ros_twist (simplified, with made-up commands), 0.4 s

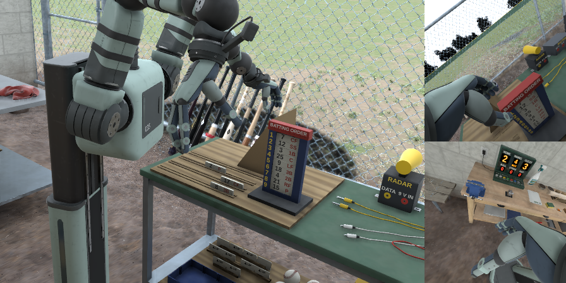R 397 -427 520, 48 -6 -88, -70 -63 -34, 81, tips 13 -10 103, 18 89 104, 3 90 105, -11 90 102. L 419 326 354, 31 3 -95, -42 -89 -16, 50, tips 13 -8 104, 18 -71 105, 4 -70 105, -10 -71 102. Base. Camera 550 -1061 766, -21 90 -37, 96 25 7

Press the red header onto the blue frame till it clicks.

right_twist: {linear: {x: 0.002, y: 0.003, z: 0.000}, angular: {x: 0.00, y: 0.00, z: 0.00}}
right_gripper: {position: 0.081}
right_thumb: {thumb_x: 0.000, thumb_y: 0.000, thumb_z: 0.000}
right_index: {index_x: 0.000, index_y: 0.000, index_z: 0.000}
right_middle: {middle_x: 0.000, middle_y: 0.000, middle_z: 0.000}
right_ring: {ring_x: 0.000, ring_y: 0.000, ring_z: 0.000}
left_twist: {linear: {x: -0.006, y: 0.000, z: 0.006}, angular: {x: 0.02, y: -0.06, z: 0.00}}
left_gripper: {position: 0.050}
left_thumb: {thumb_x: 0.000, thumb_y: 0.000, thumb_z: 0.000}
left_index: {index_x: 0.000, index_y: 0.000, index_z: 0.000}
left_middle: {middle_x: 0.000, middle_y: 0.000, middle_z: 0.000}
left_ring: {ring_x: 0.000, ring_y: 0.000, ring_z: 0.000}
cmd_vel: {linear: {x: 0.000, y: 0.000}, angular: {z: 0.000}}
